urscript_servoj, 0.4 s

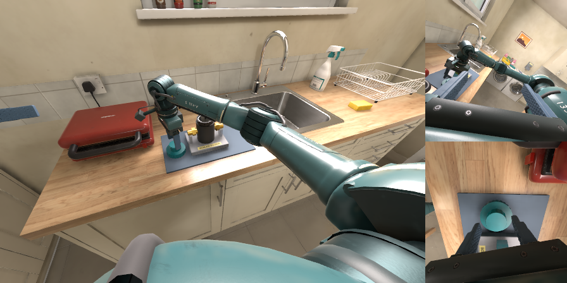R joints 75 9 -66 61 -114 101 -56, 566 -54 68, 0 0 -100, 98 21 0, 62. L joints 35 31 12 114 -65 88 -7, 399 184 336, 11 -99 -7, -92 -13 36, 110. Torso joints 436. Camera 107 -31 460, 69 -27 -67, -37 -93 0
servoj([1.3063, 0.1522, -1.1528, 1.0640, -1.9860, 1.7595, -0.9688]) # right
rq_move(112) # right
servoj([0.6093, 0.5323, 0.2138, 1.9846, -1.1310, 1.5436, -0.1176]) # left
rq_move(0) # left
set_torso([0.436])

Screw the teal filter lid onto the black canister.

servoj([1.2746, 0.1532, -1.1711, 1.0569, -2.0010, 1.7186, -0.9727]) # right
